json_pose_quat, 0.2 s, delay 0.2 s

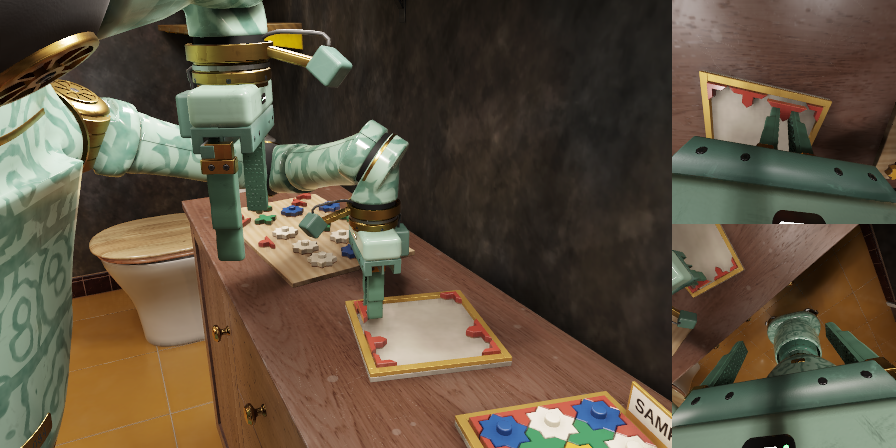R 412 3 1000, 0 0 -100, 0 -100 0, 110. L 531 208 795, -1 0 -100, -19 98 0, 13. Base. Camera 515 -450 1169, -4 93 -36, 100 4 -3
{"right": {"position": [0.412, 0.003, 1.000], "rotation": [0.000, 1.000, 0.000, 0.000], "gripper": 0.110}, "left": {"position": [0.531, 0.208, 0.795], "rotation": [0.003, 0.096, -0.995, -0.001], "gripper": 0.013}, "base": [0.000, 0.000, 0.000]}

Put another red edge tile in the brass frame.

{"left": {"position": [0.532, 0.208, 0.792], "rotation": [0.002, 0.096, -0.995, 0.001], "gripper": 0.000}}
